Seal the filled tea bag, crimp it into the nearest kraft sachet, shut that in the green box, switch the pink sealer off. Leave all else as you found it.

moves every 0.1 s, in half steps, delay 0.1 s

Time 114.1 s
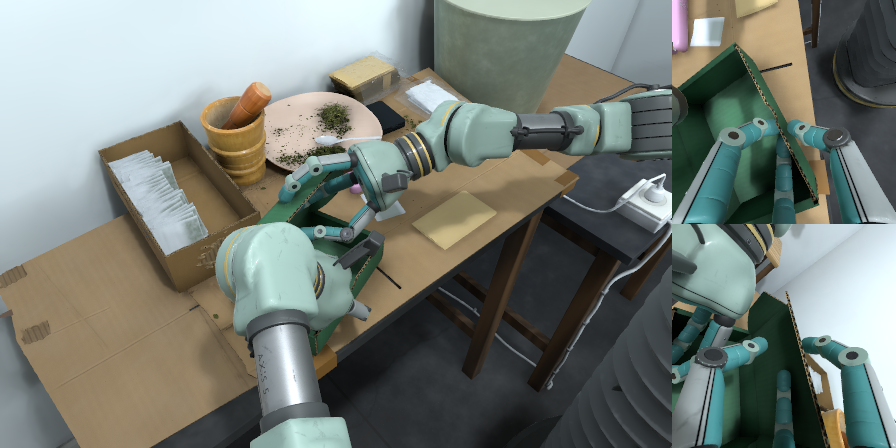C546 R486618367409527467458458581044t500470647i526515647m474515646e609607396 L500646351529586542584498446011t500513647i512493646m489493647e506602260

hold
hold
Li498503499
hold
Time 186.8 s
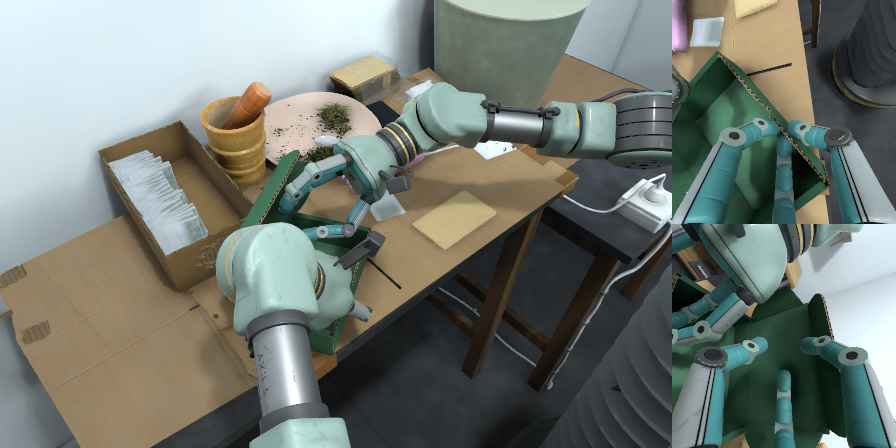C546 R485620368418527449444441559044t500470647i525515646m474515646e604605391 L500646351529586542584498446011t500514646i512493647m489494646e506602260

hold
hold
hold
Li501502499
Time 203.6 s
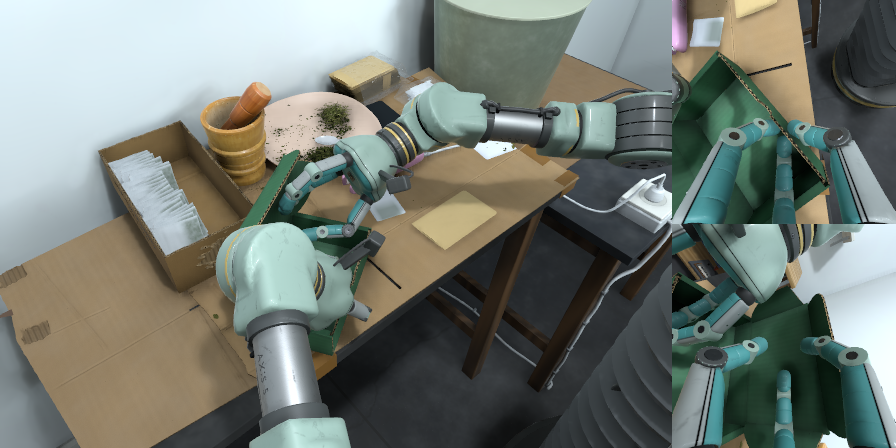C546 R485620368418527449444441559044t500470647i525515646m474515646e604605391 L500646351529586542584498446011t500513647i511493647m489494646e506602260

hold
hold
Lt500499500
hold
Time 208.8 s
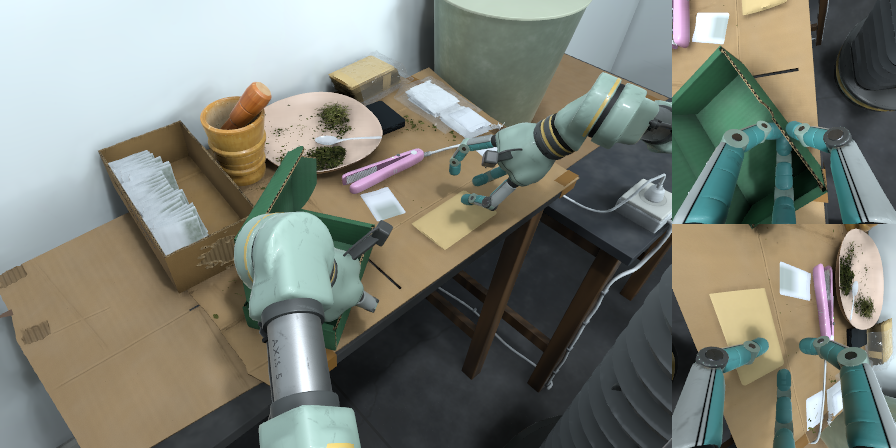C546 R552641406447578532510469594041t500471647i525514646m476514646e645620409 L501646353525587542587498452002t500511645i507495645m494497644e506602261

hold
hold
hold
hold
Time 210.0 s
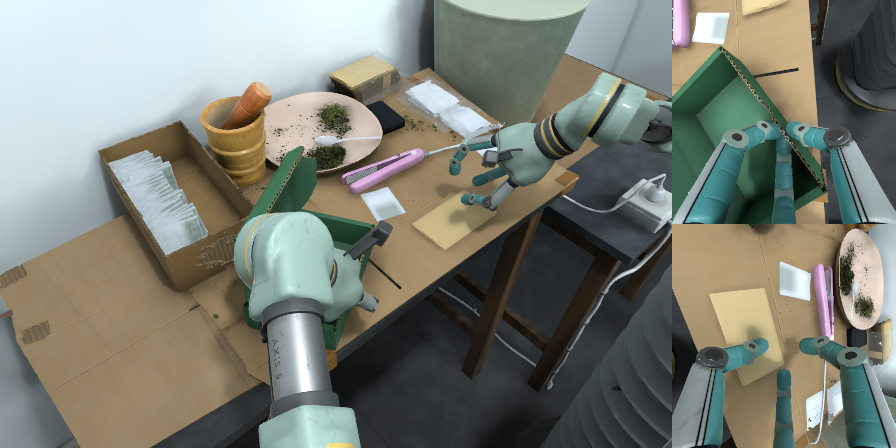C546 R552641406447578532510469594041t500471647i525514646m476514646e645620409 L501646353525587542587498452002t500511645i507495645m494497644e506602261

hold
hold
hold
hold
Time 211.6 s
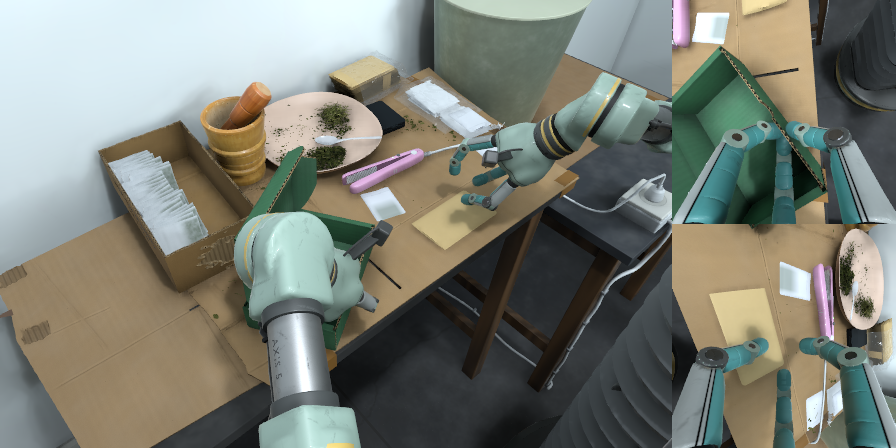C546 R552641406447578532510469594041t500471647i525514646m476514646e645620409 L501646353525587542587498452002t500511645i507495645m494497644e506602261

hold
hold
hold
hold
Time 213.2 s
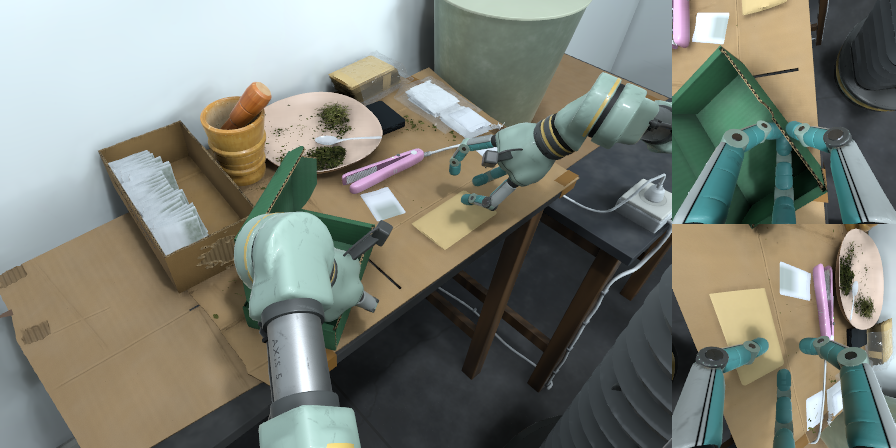C546 R552641406447578532510469594041t500471647i525514646m476514646e645620409 L501646353525587542587498452002t500511645i507495645m494497644e506602261

hold
hold
hold
hold
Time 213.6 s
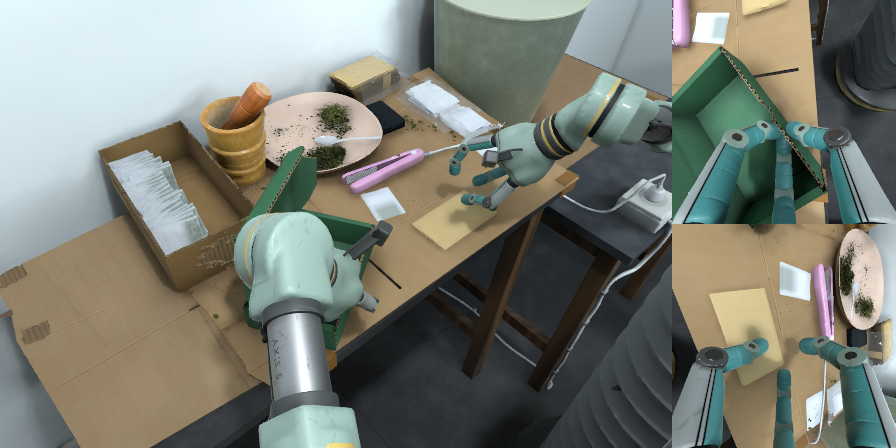C546 R552641406447578532510469594041t500471647i525514646m476514646e645620409 L501646353525587542587498452002t500511645i507495645m494497644e506602261

hold
hold
hold
hold
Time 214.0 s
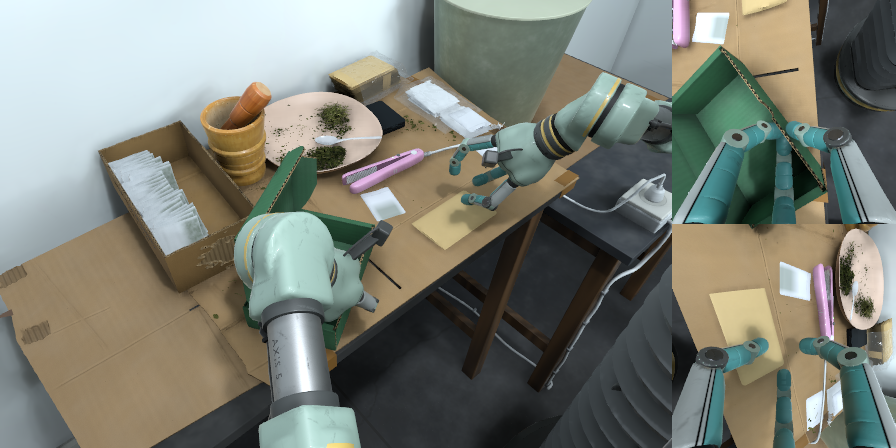C546 R552641406447578532510469594041t500471647i525514646m476514646e645620409 L501646353525587542587498452002t500511645i507495645m494497644e506602261

hold
hold
hold
hold
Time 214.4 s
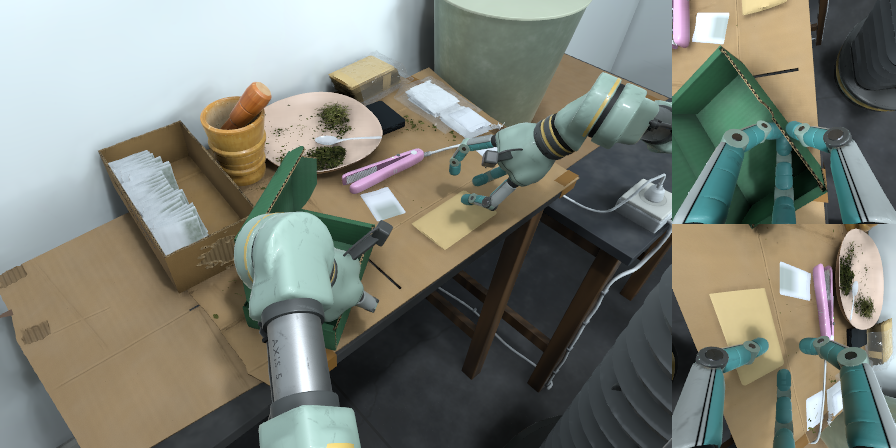C546 R552641406447578532510469594041t500471647i525514646m476514646e645620409 L501646353525587542587498452002t500511645i507495645m494497644e506602261

hold
hold
hold
hold
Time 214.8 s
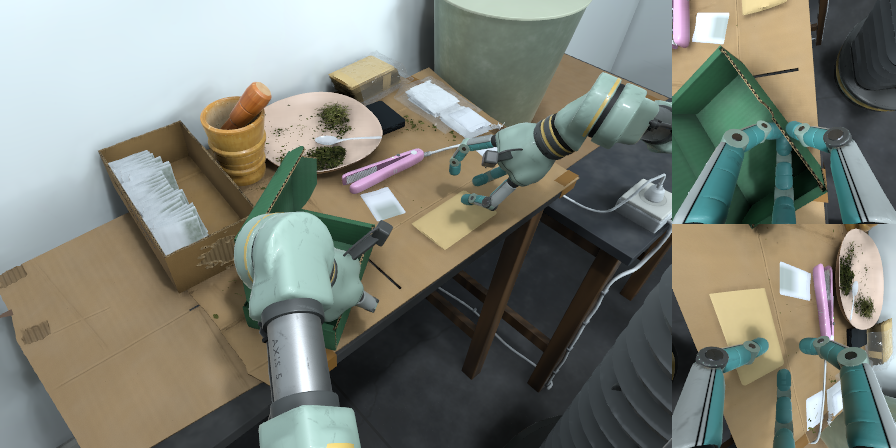C546 R552641406447578532510469594041t500471647i525514646m476514646e645620409 L501646353525587542587498452002t500511645i507495645m494497644e506602261

hold
hold
hold
hold
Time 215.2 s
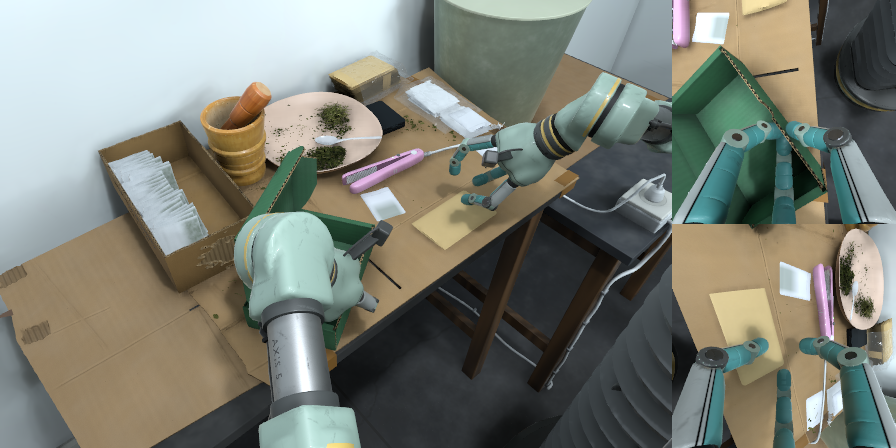C546 R552641406447578532510469594041t500471647i525514646m476514646e645620409 L501646353525587542587498452002t500511645i507495645m494497644e506602261

hold
hold
hold
hold
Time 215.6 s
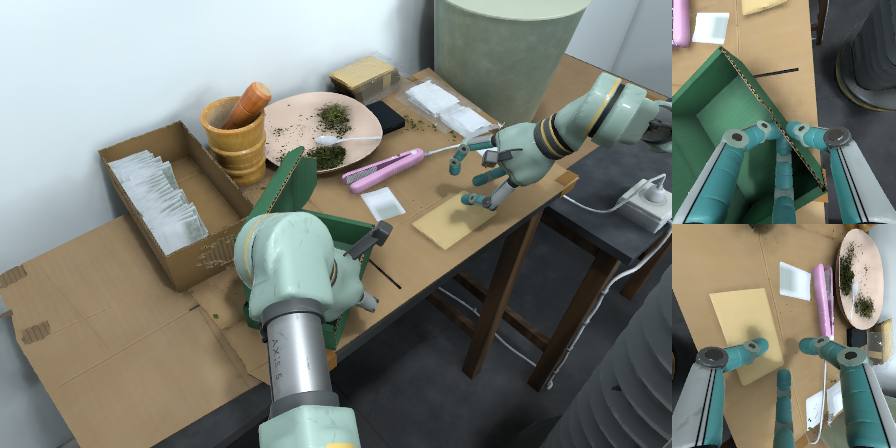C546 R552641406447578532510469594041t500471647i525514646m476514646e645620409 L501646353525587542587498452002t500511645i507495645m494497644e506602261

hold
hold
hold
hold
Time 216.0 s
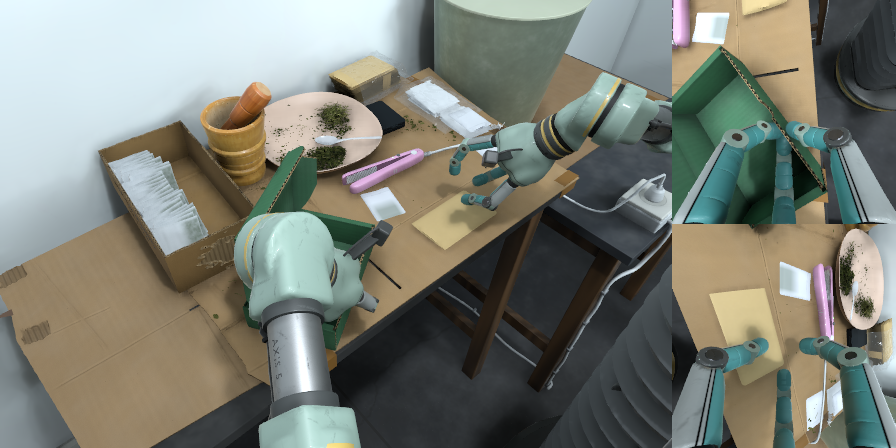C546 R552641406447578532510469594041t500471647i525514646m476514646e645620409 L501646353525587542587498452002t500511645i507495645m494497644e506602261

hold
hold
hold
hold
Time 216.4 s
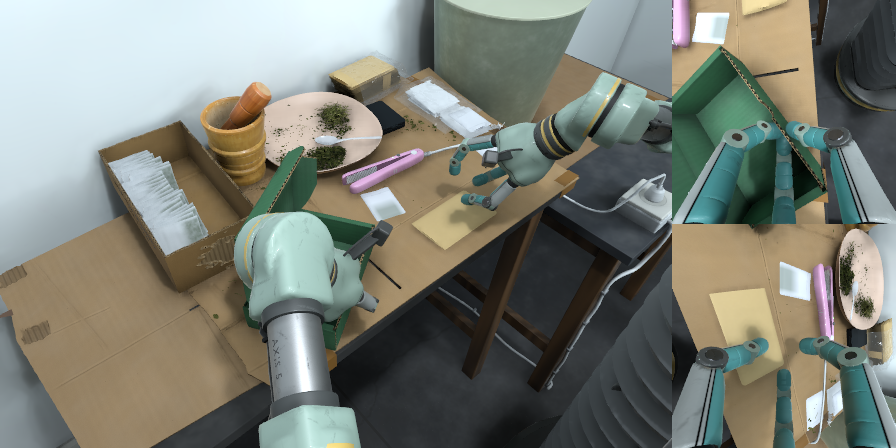C546 R552641406447578532510469594041t500471647i525514646m476514646e645620409 L501646353525587542587498452002t500511645i507495645m494497644e506602261

hold
hold
hold
hold
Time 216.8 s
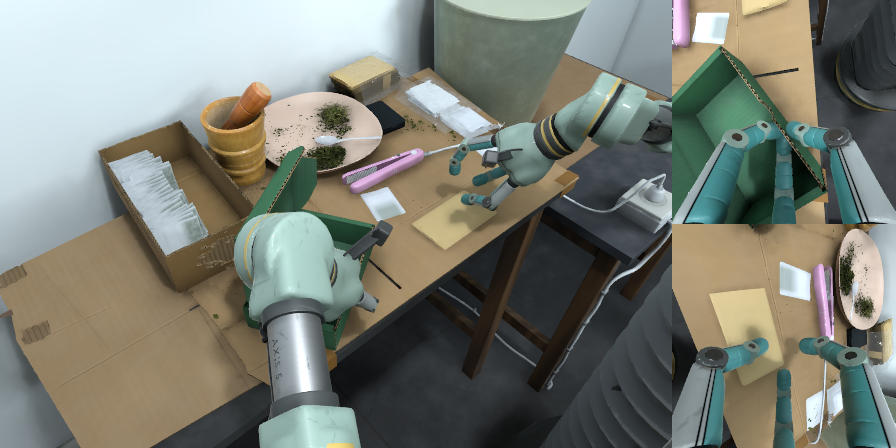C546 R552641406447578532510469594041t500471647i525514646m476514646e645620409 L501646353525587542587498452002t500511645i507495645m494497644e506602261

hold
hold
hold
hold
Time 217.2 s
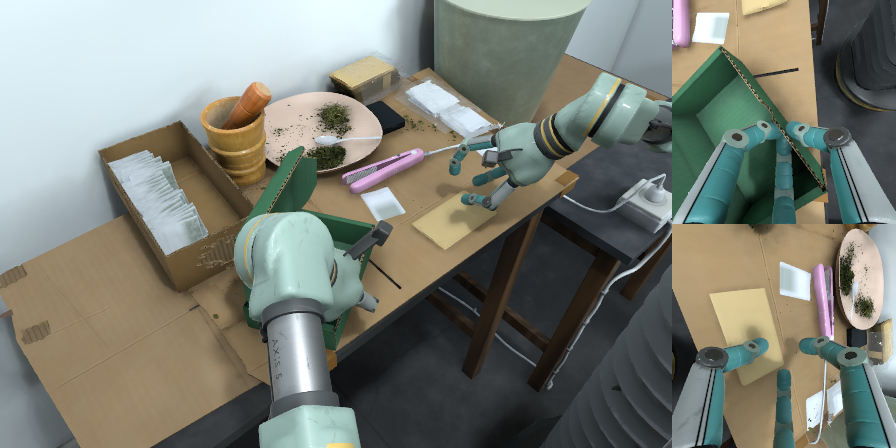C546 R552641406447578532510469594041t500471647i525514646m476514646e645620409 L501646353525587542587498452002t500511645i507495645m494497644e506602261

hold
hold
hold
hold
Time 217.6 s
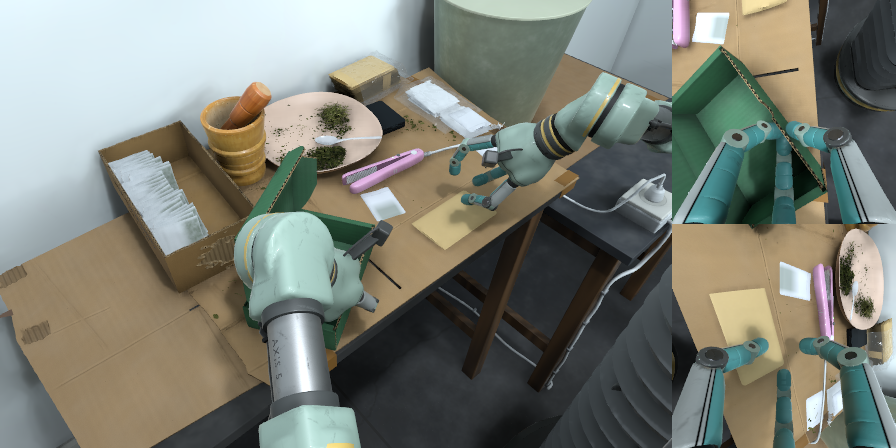C546 R552641406447578532510469594041t500471647i525514646m476514646e645620409 L501646353525587542587498452002t500511645i507495645m494497644e506602261

hold
hold
hold
hold
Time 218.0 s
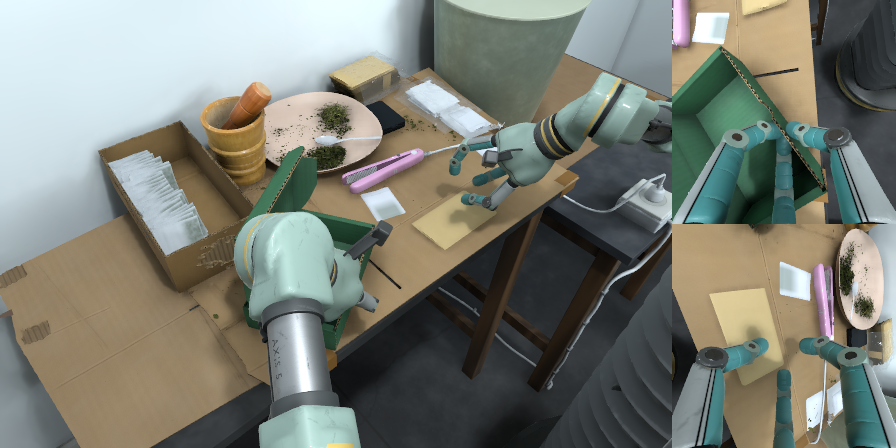C546 R552641406447578532510469594041t500471647i525514646m476514646e645620409 L501646353525587542587498452002t500511645i507495645m494497644e506602261

hold
hold
hold
hold
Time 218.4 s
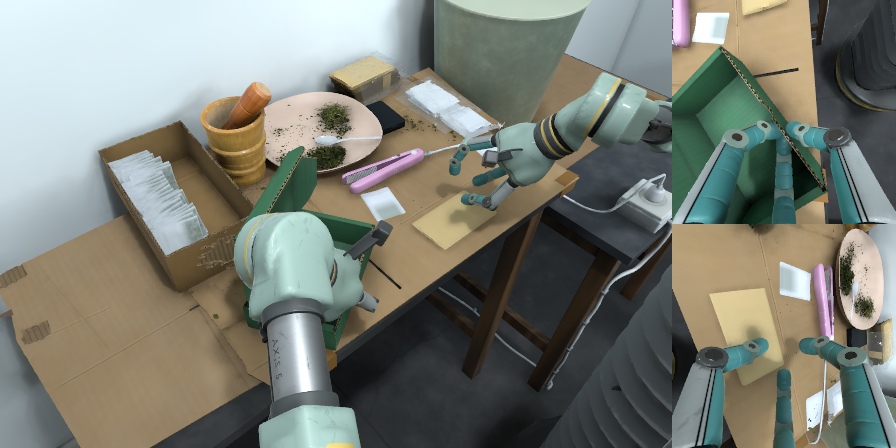C546 R552641406447578532510469594041t500471647i525514646m476514646e645620409 L501646353525587542587498452002t500511645i507495645m494497644e506602261

hold
hold
hold
hold
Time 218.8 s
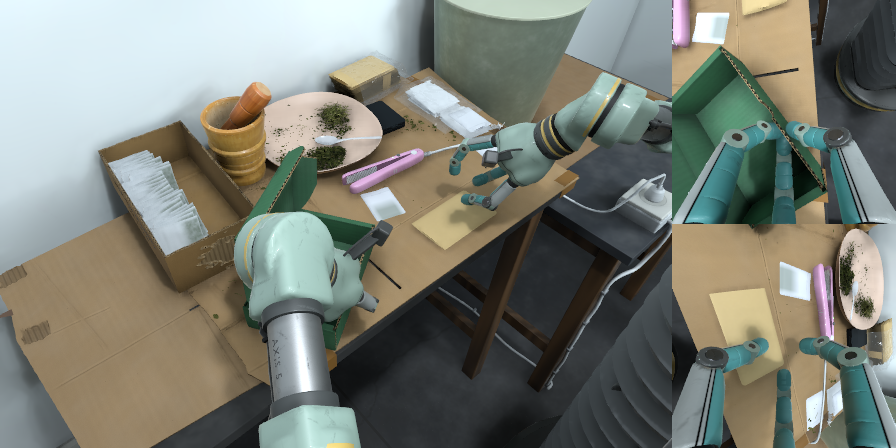C546 R552641406447578532510469594041t500471647i525514646m476514646e645620409 L501646353525587542587498452002t500511645i507495645m494497644e506602261

hold
hold
hold
hold
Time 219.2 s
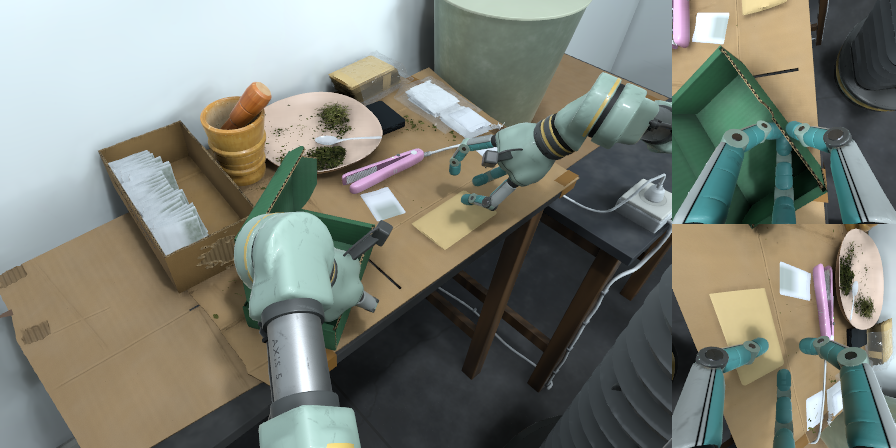C546 R552641406447578532510469594041t500471647i525514646m476514646e645620409 L501646353525587542587498452002t500511645i507495645m494497644e506602261

hold
hold
hold
hold
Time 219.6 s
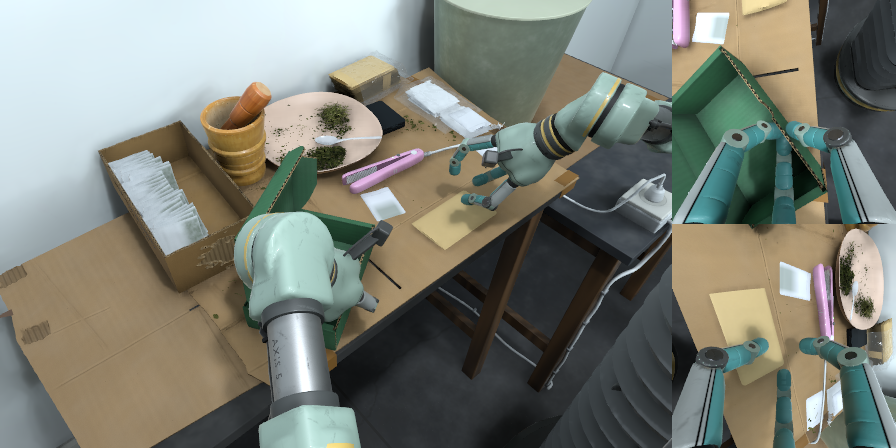C546 R552641406447578532510469594041t500471647i525514646m476514646e645620409 L501646353525587542587498452002t500511645i507495645m494497644e506602261

hold
hold
hold
hold
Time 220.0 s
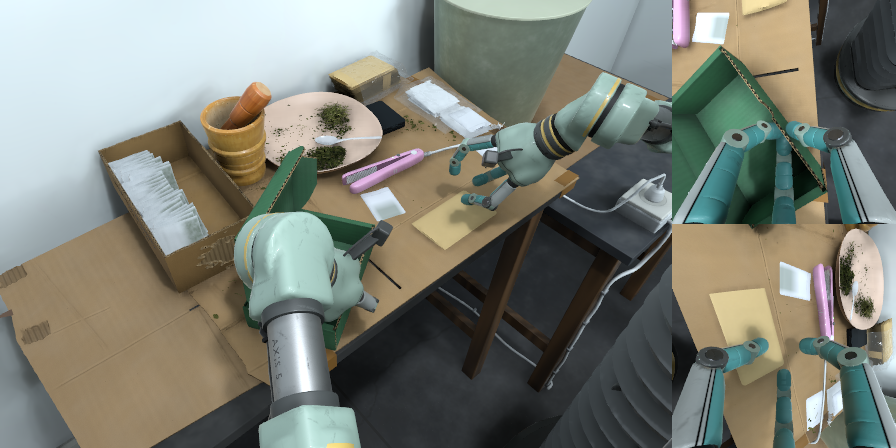C546 R552641406447578532510469594041t500471647i525514646m476514646e645620409 L501646353525587542587498452002t500511645i507495645m494497644e506602261

hold
hold
hold
hold
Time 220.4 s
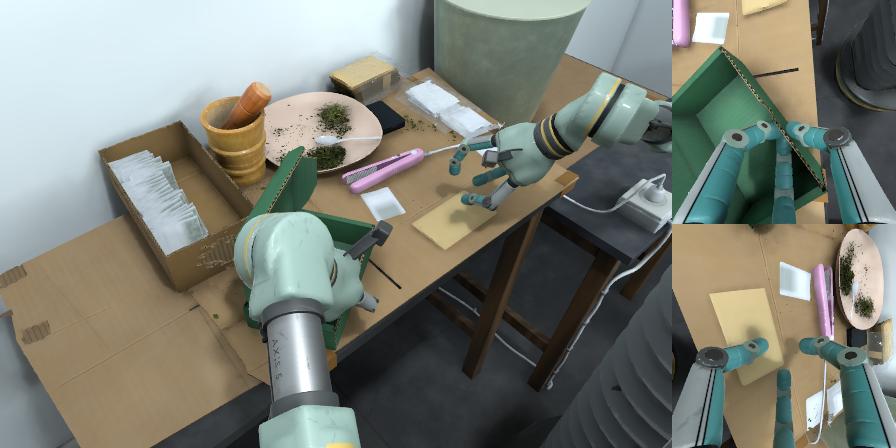C546 R552641406447578532510469594041t500471647i525514646m476514646e645620409 L501646353525587542587498452002t500511645i507495645m494497644e506602261

hold
hold
hold
hold
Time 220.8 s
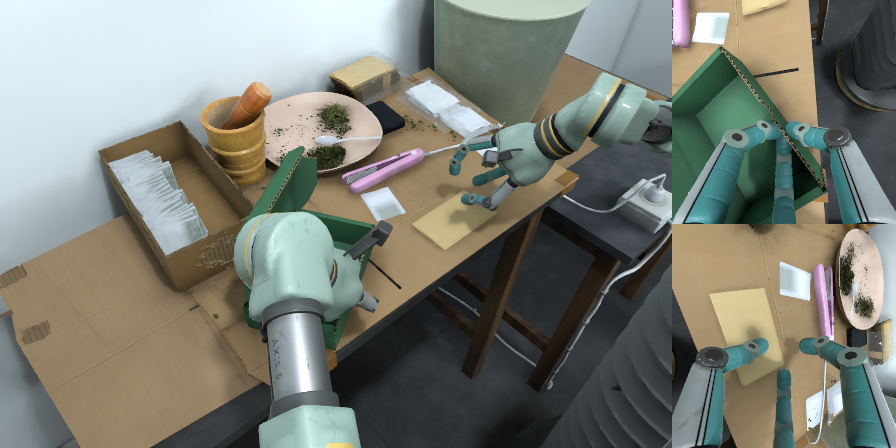C546 R552641406447578532510469594041t500471647i525514646m476514646e645620409 L501646353525587542587498452002t500511645i507495645m494497644e506602261

hold
hold
hold
hold
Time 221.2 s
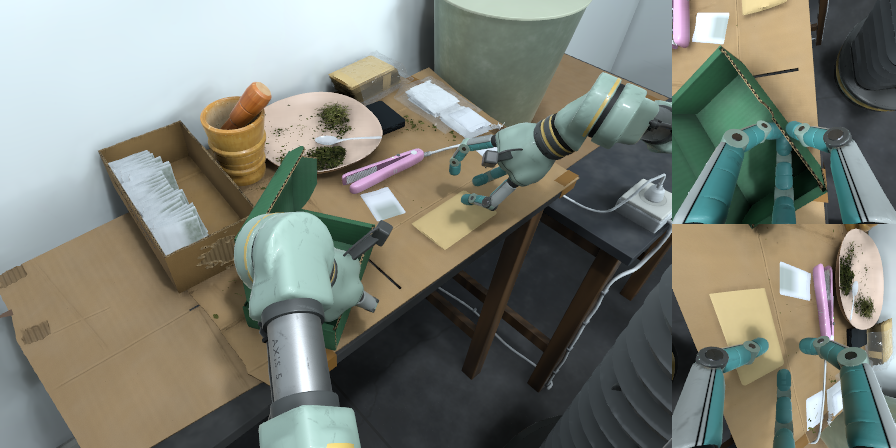C546 R552641406447578532510469594041t500471647i525514646m476514646e645620409 L501646353525587542587498452002t500511645i507495645m494497644e506602261

hold
hold
hold
hold
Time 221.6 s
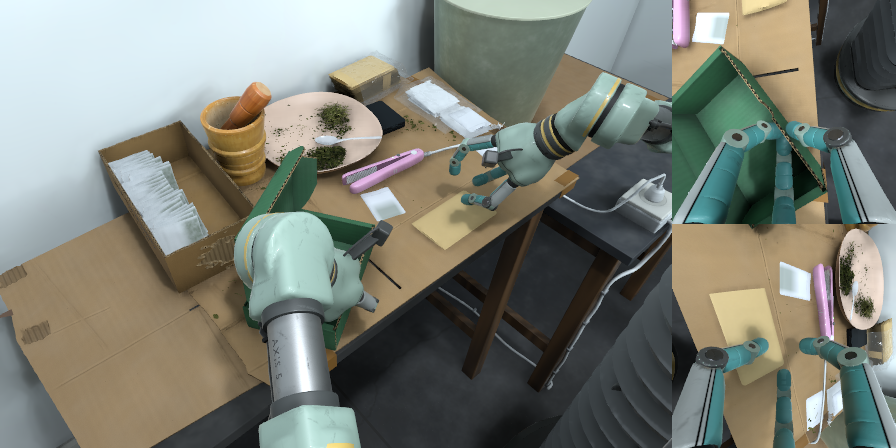C546 R552641406447578532510469594041t500471647i525514646m476514646e645620409 L501646353525587542587498452002t500511645i507495645m494497644e506602261

hold
hold
hold
hold
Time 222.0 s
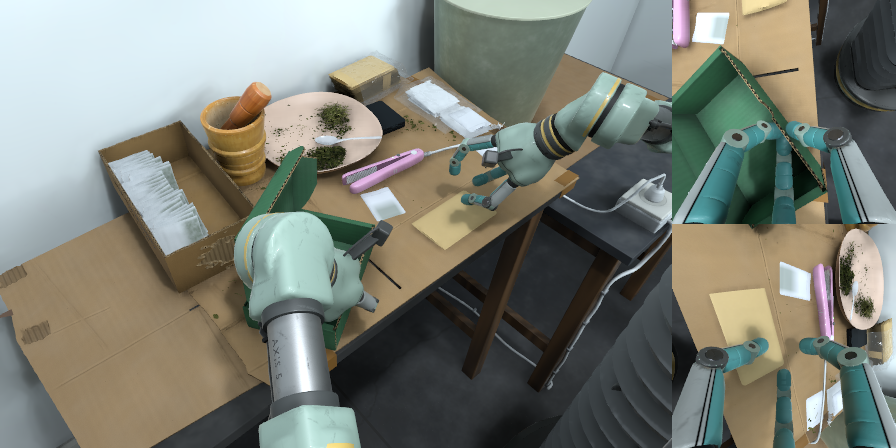C546 R552641406447578532510469594041t500471647i525514646m476514646e645620409 L501646353525587542587498452002t500511645i507495645m494497644e506602261

hold
hold
hold
hold
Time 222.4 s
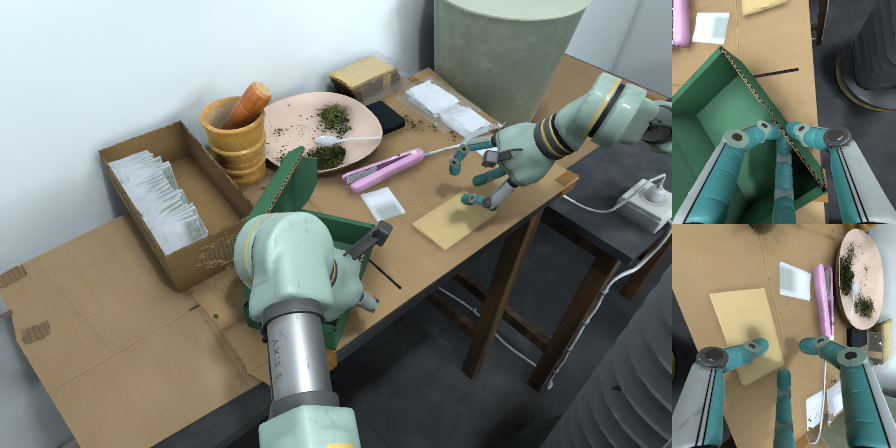C546 R552641406447578532510469594041t500471647i525514646m476514646e645620409 L501646353525587542587498452002t500511645i507495645m494497644e506602261

hold
hold
hold
hold
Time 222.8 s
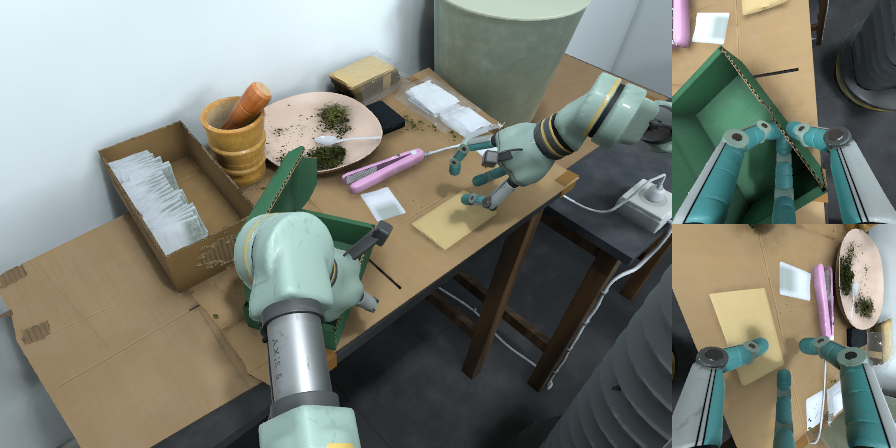C546 R552641406447578532510469594041t500471647i525514646m476514646e645620409 L501646353525587542587498452002t500511645i507495645m494497644e506602261

hold
hold
hold
hold
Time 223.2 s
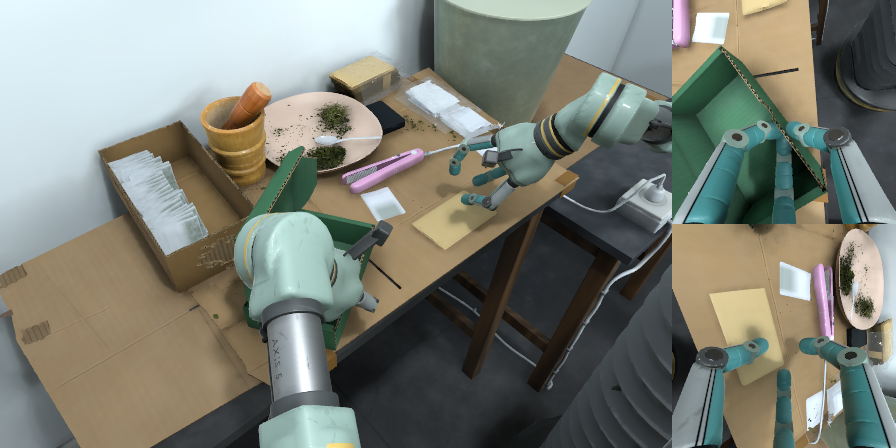C546 R552641406447578532510469594041t500471647i525514646m476514646e645620409 L501646353525587542587498452002t500511645i507495645m494497644e506602261

hold
hold
hold
hold
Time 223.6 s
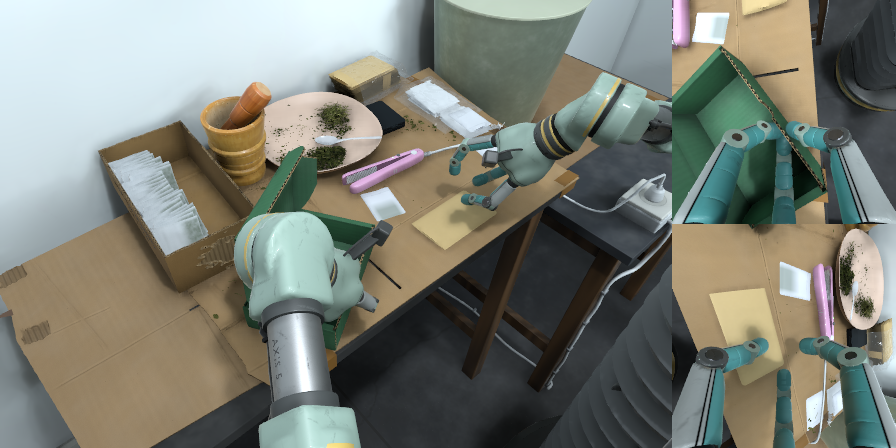C546 R552641406447578532510469594041t500471647i525514646m476514646e645620409 L501646353525587542587498452002t500511645i507495645m494497644e506602261

hold
hold
hold
hold
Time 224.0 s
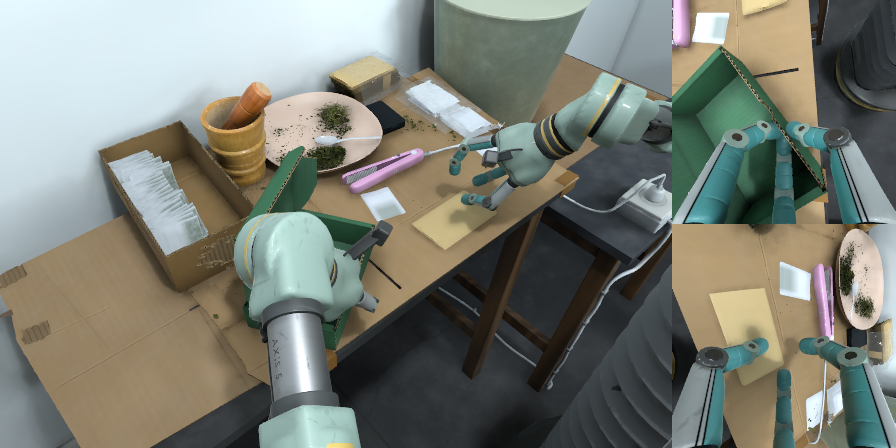C546 R552641406447578532510469594041t500471647i525514646m476514646e645620409 L501646353525587542587498452002t500511645i507495645m494497644e506602261

hold
hold
hold
hold
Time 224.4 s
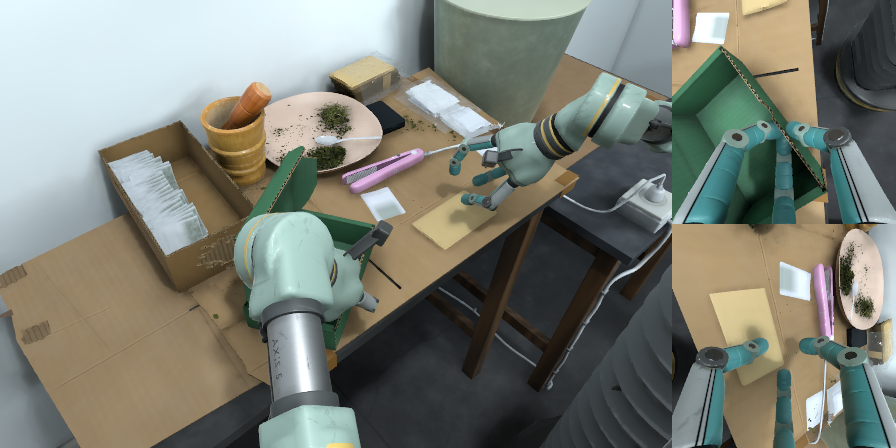C546 R552641406447578532510469594041t500471647i525514646m476514646e645620409 L501646353525587542587498452002t500511645i507495645m494497644e506602261

hold
hold
hold
hold
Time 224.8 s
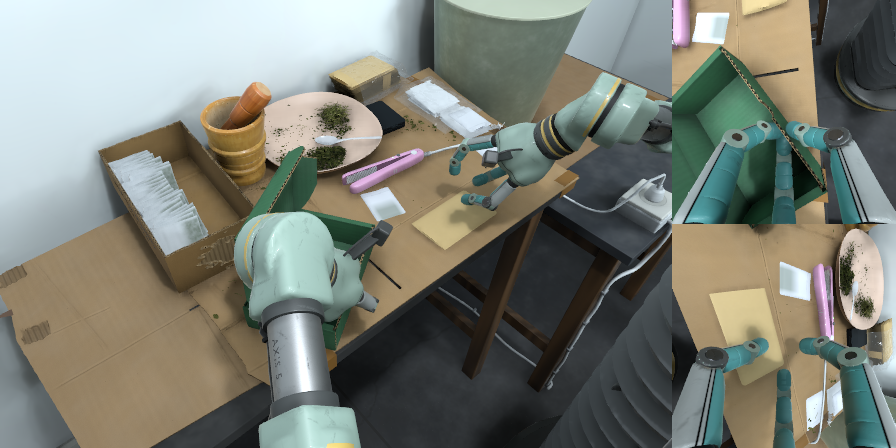C546 R552641406447578532510469594041t500471647i525514646m476514646e645620409 L501646353525587542587498452002t500511645i507495645m494497644e506602261

hold
hold
hold
hold
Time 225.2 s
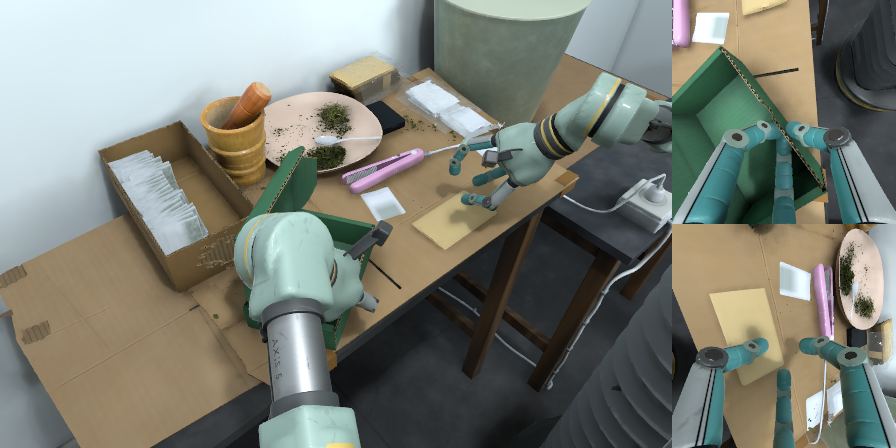C546 R552641406447578532510469594041t500471647i525514646m476514646e645620409 L501646353525587542587498452002t500511645i507495645m494497644e506602261

hold
Li495507496
hold
hold
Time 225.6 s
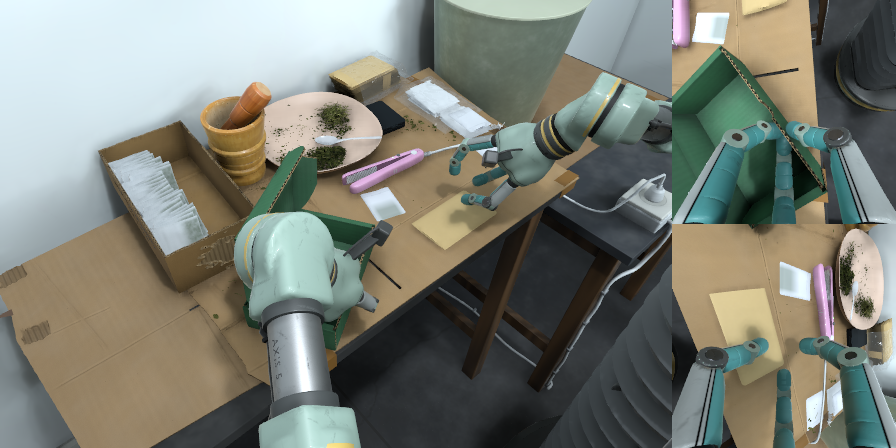C546 R552641406447578532510469594041t500471647i525514646m476514646e645620409 L501646353525587542587498452002t500511645i507495645m494497644e506602261

hold
hold
hold
hold
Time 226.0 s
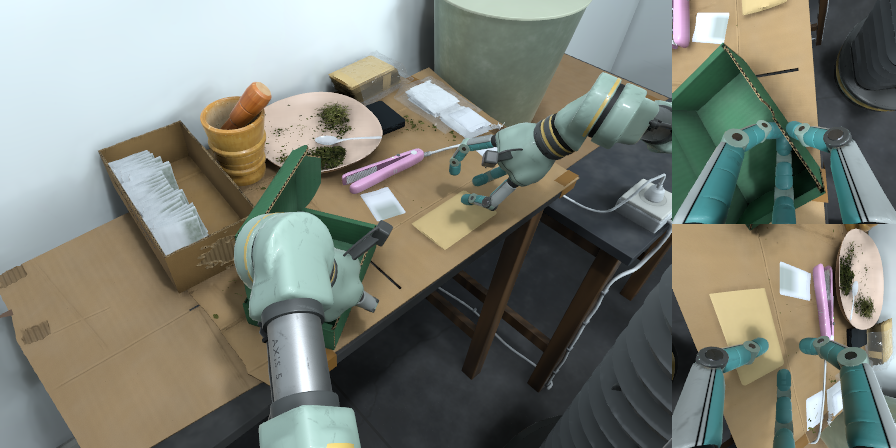C546 R552641406447578532510469594041t500471647i525514646m476514646e645620409 L501646353525587542587498452002t500511645i507495645m495497644e506602261

hold
hold
hold
hold
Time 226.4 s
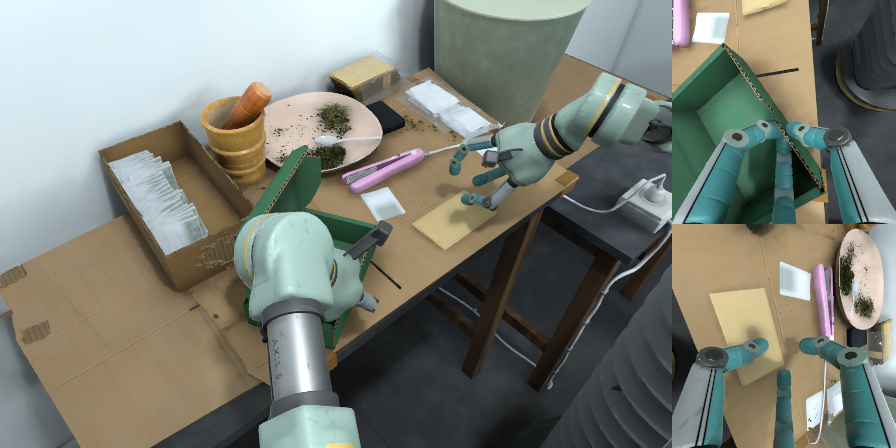C546 R552641406447578532510469594041t500471647i525514646m476514646e645620409 L501646353525587542587498452002t500511645i507495645m495497644e506602261

hold
hold
hold
hold
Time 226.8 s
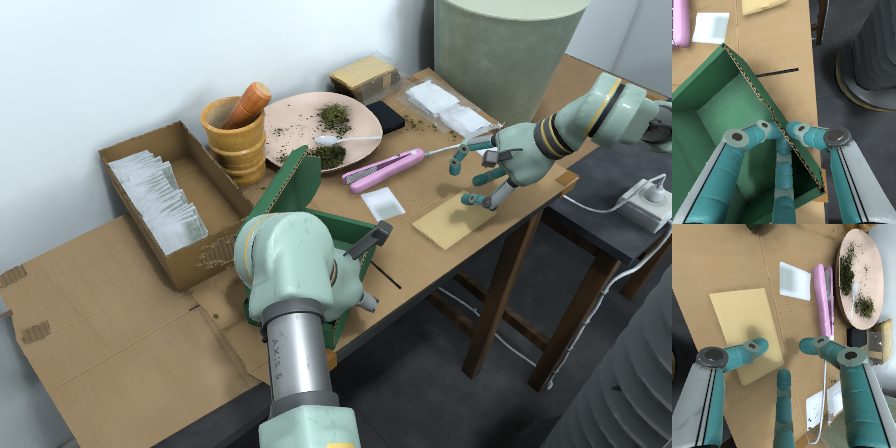C546 R552641406447578532510469594041t500471647i525514646m476514646e645620409 L501646353525587542587498452002t500511645i507495645m495497644e506602261

hold
hold
hold
hold
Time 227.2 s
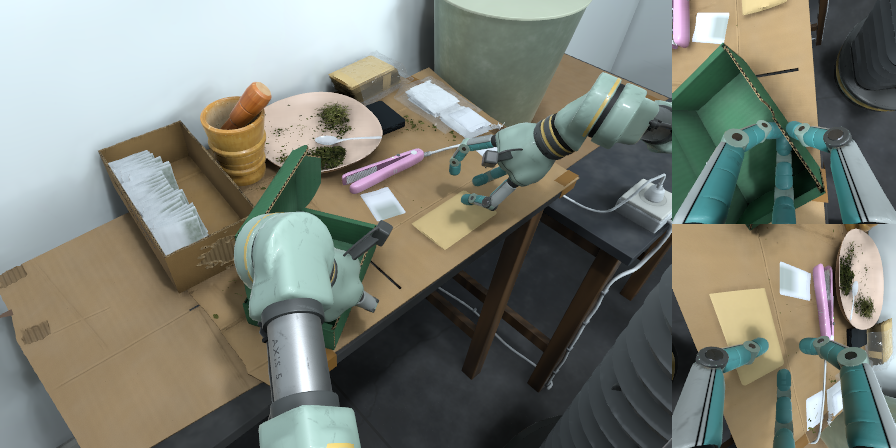C546 R552641406447578532510469594041t500471647i525514646m476514646e645620409 L501646353525587542587498452002t500511645i507495645m495497644e506602261

hold
Li494506496
hold
hold
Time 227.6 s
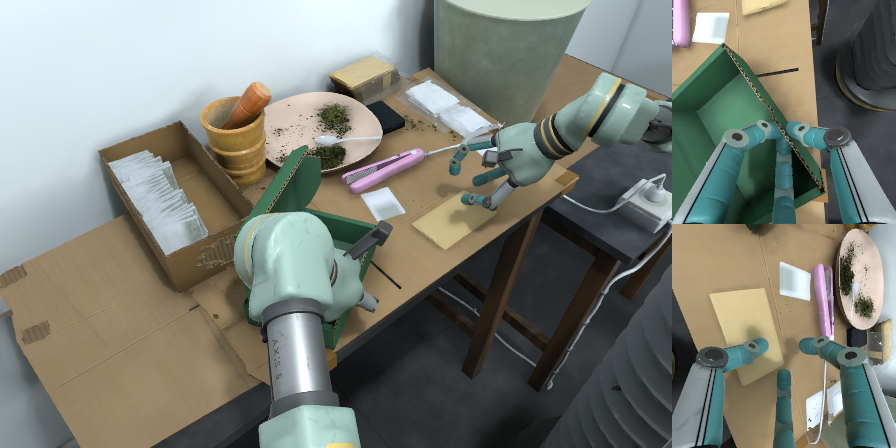C546 R552641406447578532510469594041t500471647i525514646m476514646e645620409 L501646353525587542587498452002t500511645i507495645m495497644e506602261

hold
hold
hold
hold
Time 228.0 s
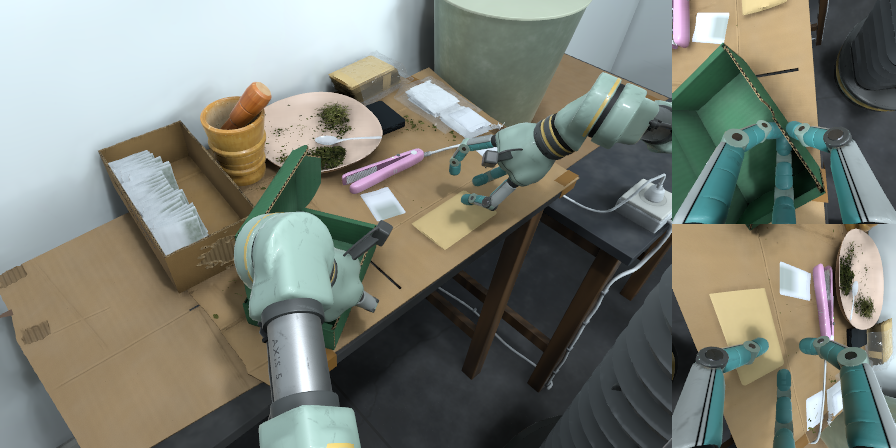C546 R552641406447578532510469594041t500471647i525514646m476514646e645620409 L501646353525587542587498452002t500511645i507495645m495497644e506602261

hold
hold
hold
hold
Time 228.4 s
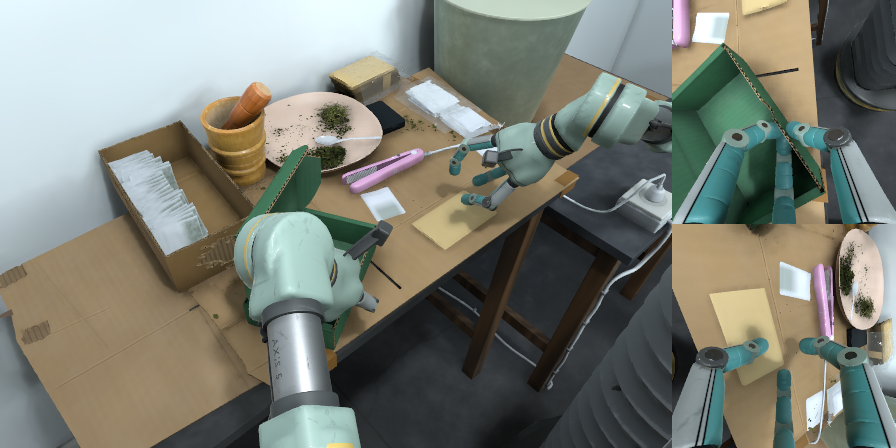C546 R552641406447578532510469594041t500471647i525514646m476514646e645620409 L501646353525587542587498452002t500511645i507495645m495497644e506602261

hold
hold
hold
hold
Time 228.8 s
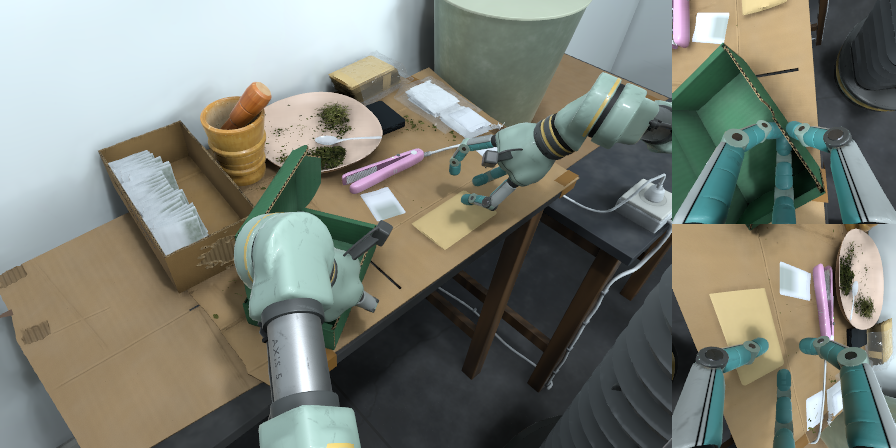C546 R552641406447578532510469594041t500471647i525514646m476514646e645620409 L501646353525587542587498452002t500511645i507495645m495497644e506602261

hold
hold
hold
hold
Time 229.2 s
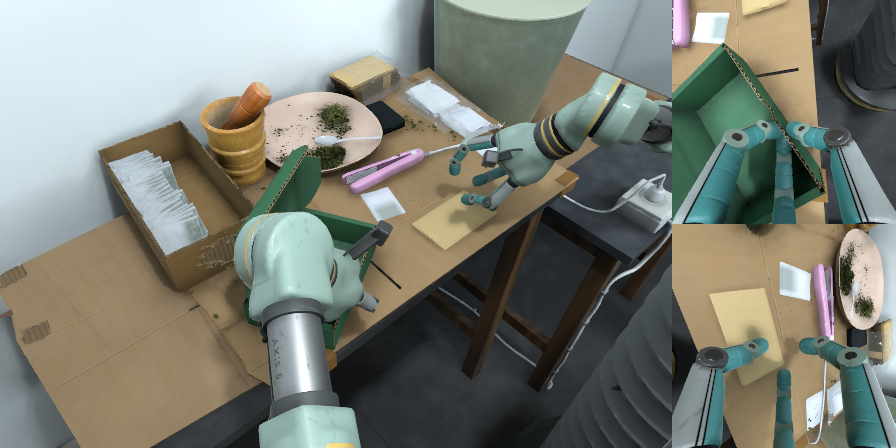C546 R552641406447578532510469594041t500471647i525514646m476514646e645620409 L501646353525587542587498452002t500511645i507495645m495497644e506602261

Li493505496
hold
hold
hold
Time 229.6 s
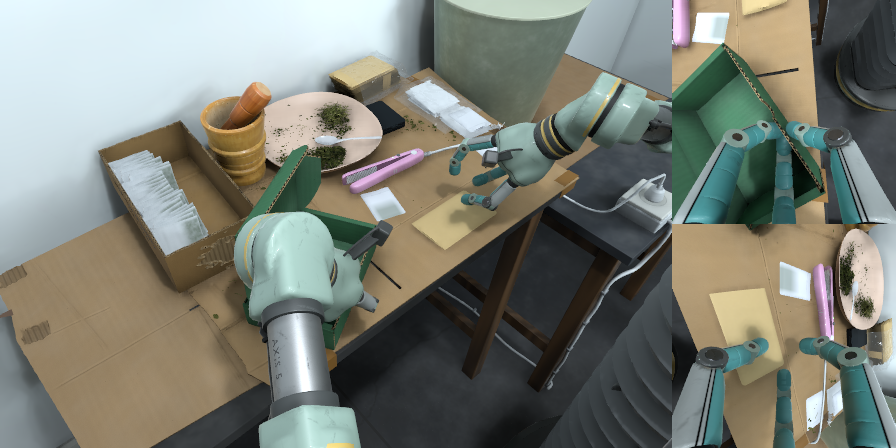C546 R552641406447578532510469594041t500471647i525514646m476514646e645620409 L501646353525587542587498452002t500511645i507495645m495497644e506602261

hold
hold
hold
hold
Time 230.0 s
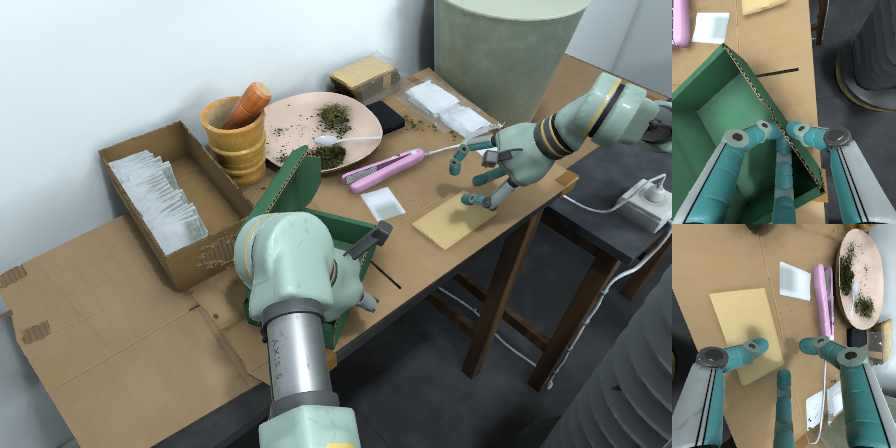C546 R552641406447578532510469594041t500471647i525514646m476514646e645620409 L501646353525587542587498452002t500511645i507495645m495497644e506602261

hold
hold
hold
hold
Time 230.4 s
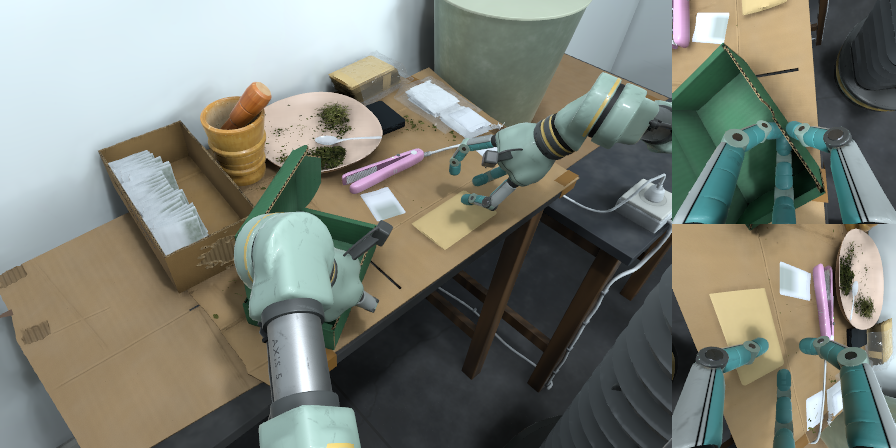C546 R552641406447578532510469594041t500471647i525514646m476514646e645620409 L501646353525587542587498452002t500511645i507495645m495497644e506602261

hold
hold
hold
hold
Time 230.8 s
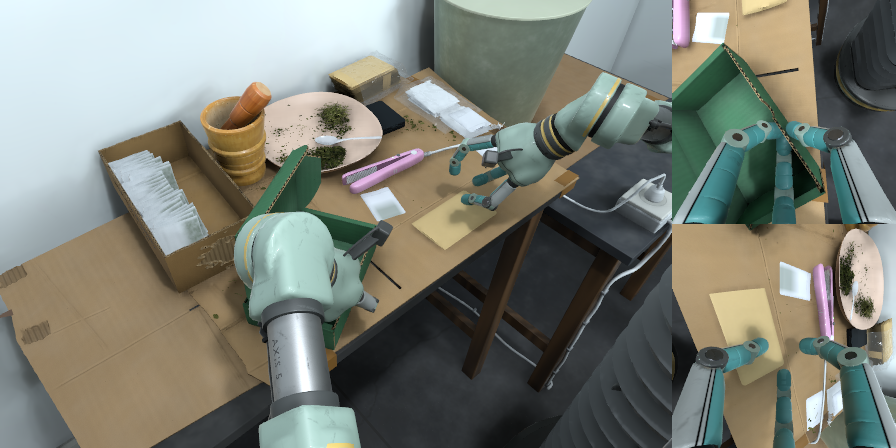C546 R552641406447578532510469594041t500471647i525514646m476514646e645620409 L501646353525587542587498452002t500511645i507495645m495497644e506602261

hold
hold
hold
hold
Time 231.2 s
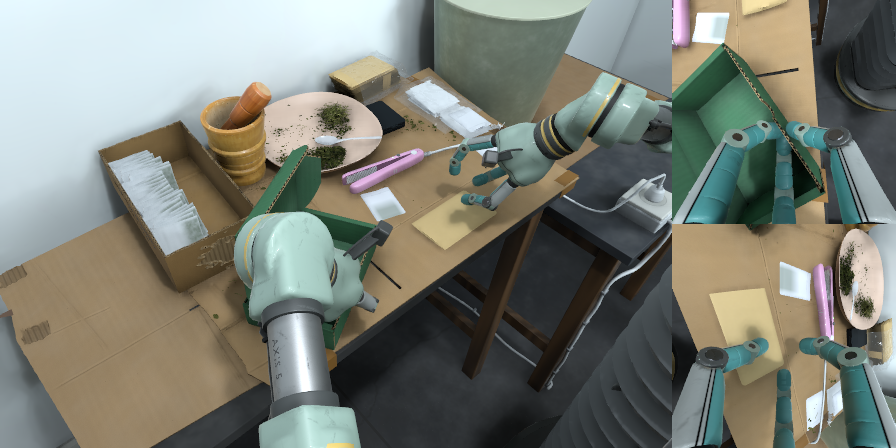C546 R552641406447578532510469594041t500471647i525514646m476514646e645620409 L501646353525587542587498452002t500511645i507495645m495497644e506602261

hold
hold
hold
hold
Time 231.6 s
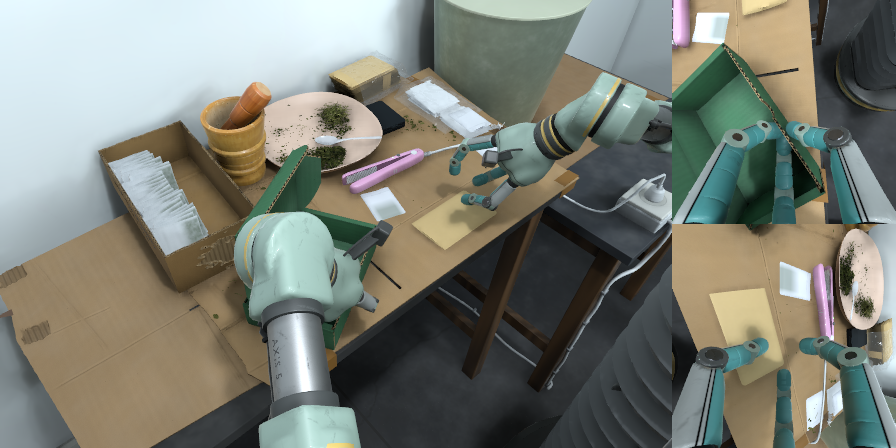C546 R552641406447578532510469594041t500471647i525514646m476514646e645620409 L501646353525587542587498452002t500511645i507495645m495497644e506602261

hold
hold
hold
hold
